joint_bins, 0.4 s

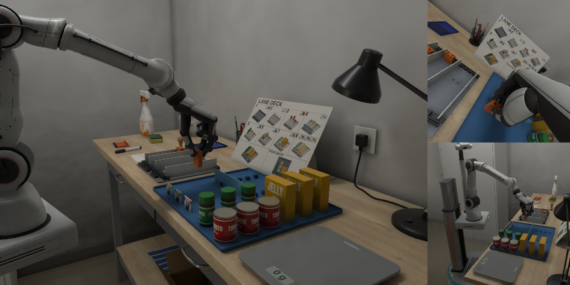R joints 23 -1 114 0 35 -24, 586 -185 130, -1 -1 -100, 97 -26 -1, 11, tips 21 50 176, 34 82 178, 9 82 178, -14 59 80, -31 60 73. Torso joints 475. Base. Camera -159 -1023 423, 68 70 -23, 71 -70 -2

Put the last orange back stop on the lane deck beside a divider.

86 141 114 78 125 207 0 128 128 128 128 128 128 128 128 128 128 128 128 128 128 128 128 128 128 128
